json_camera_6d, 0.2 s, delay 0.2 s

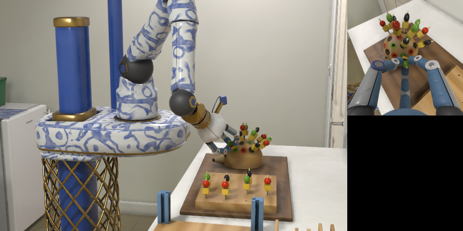R 169 85 1582, 57 47 67, 35 60 -72, 12, tips 0 -13 146, 13 7 146, -12 7 146. Base. Camera 503, -1 -98 -20
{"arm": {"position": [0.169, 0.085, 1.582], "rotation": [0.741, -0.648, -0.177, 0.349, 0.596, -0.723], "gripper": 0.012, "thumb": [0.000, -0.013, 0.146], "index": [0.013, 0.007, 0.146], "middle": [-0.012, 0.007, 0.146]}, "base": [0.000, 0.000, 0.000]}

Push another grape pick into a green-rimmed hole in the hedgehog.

{"arm": {"position": [0.173, 0.089, 1.590], "rotation": [0.740, -0.648, -0.177, 0.349, 0.596, -0.723], "gripper": 0.001, "thumb": [0.000, -0.009, 0.144], "index": [0.008, 0.004, 0.144], "middle": [-0.010, 0.005, 0.146]}, "base": [0.000, 0.000, 0.000]}
